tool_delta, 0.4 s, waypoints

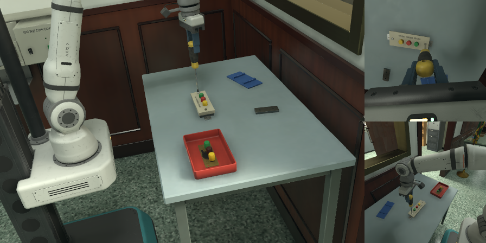R -11 449 1248, 1 100 0, -40 0 92, 31. Base. Camera 1414, -6 51 86, 99 12 0

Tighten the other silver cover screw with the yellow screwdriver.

R503497502500500608491 B500500500
